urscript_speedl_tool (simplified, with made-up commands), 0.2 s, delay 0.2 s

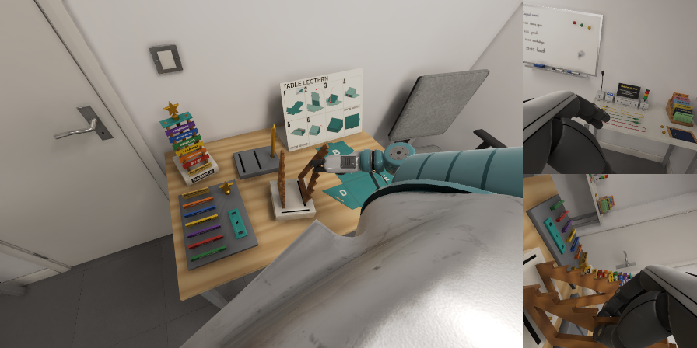R 186 502 430, -33 77 54, -94 -31 -14, 3, tips 15 37 124, 21 55 125, 4 56 125. L -593 134 -140, -61 64 46, 63 4 77, 96, tips 15 12 123, 21 -106 124, 4 -106 125. Base. Head -42 51. Camera 1478, 0 78 63, 100 0 0

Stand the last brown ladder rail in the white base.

right: speedl(in_tool([0.000, 0.000, 0.000, 0.00, 0.00, 0.00]), a=5)
right: rq_move(255)
right: set_thumb([0.000, 0.000, 0.000])
right: set_index([0.000, 0.000, 0.000])
right: set_middle([0.000, 0.000, 0.000])
left: speedl(in_tool([0.000, 0.000, 0.000, 0.00, 0.00, 0.00]), a=5)
left: rq_move(0)
left: set_thumb([0.000, 0.000, 0.000])
left: set_index([0.000, 0.000, 0.000])
left: set_middle([0.000, 0.000, 0.000])
set_base([0.000, 0.000, 0.00])
set_head([0.00, 0.00])
